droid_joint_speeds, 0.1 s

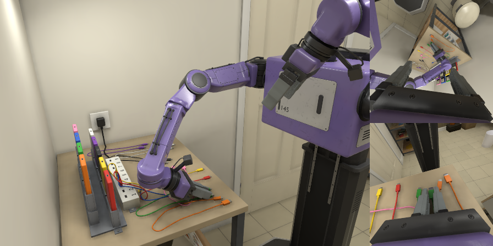R joints 93 6 36 56 26 -117 73, 426 -93 800, -82 17 -55, 20 98 0, 15. L joints 153 61 68 128 -21 -81 18, 347 99 1159, 17 -48 -86, 94 34 0, 94. Torso joints 708. Base. Camera 835 519 1343, -45 -81 -37, -87 50 -3

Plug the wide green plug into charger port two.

[0.01, 0.00, 0.00, 0.01, 0.00, 0.01, 0.00, 1.00, 0.00, 0.01, 0.00, 0.01, 0.00, -0.01, 0.00, 0.00, 0.000, 0.000, 0.000, 0.00]
